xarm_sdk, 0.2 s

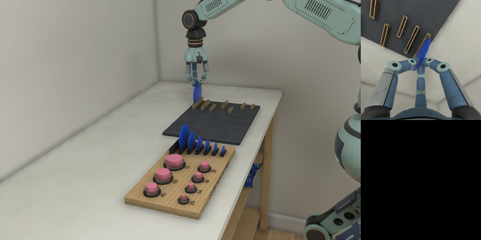R 594 -197 103, 0 0 -100, 100 0 0, 0, tips 0 -11 146, 5 4 146, -6 4 146. Base. Camera 122 1093 504, 36 -85 -38, -93 -38 -4
arm.set_servo_cartesian([593.6, -196.5, 103.5, -179.8, 0.1, 89.8])
arm.set_gripper_position(1)
arm.move_thumb(0.0, -10.6, 146.1)
arm.move_index(5.2, 3.6, 145.9)
arm.move_middle(-6.3, 3.6, 146.1)
base.move(0.0, 0.0, 0.0)

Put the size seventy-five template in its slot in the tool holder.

arm.set_servo_cartesian([593.6, -196.5, 105.5, -179.8, 0.1, 89.8])
arm.set_gripper_position(124)
arm.move_thumb(0.0, 11.1, 132.4)
arm.move_index(-18.8, -11.4, 124.9)
arm.move_middle(19.4, -11.8, 123.7)
